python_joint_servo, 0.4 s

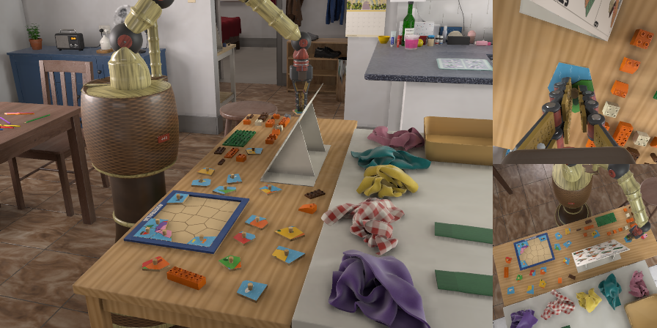R joints -47 41 27 64 0 46 96, 517 521 138, 1 1 -100, -75 -66 -1, 9. Torso joints 307. Base. Camera 1633 -1225 725, -59 71 -38, 78 62 -3
arm.servo_j([-0.818, 0.719, 0.476, 1.121, 0.002, 0.807, 1.672])
arm.gripper.move(0.009)
torso.move(0.307)
base.move(0.000, 0.000, 0.000)

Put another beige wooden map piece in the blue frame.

arm.servo_j([-0.733, 0.455, 0.616, 1.426, -0.004, 0.642, 1.604])
arm.gripper.move(0.000)
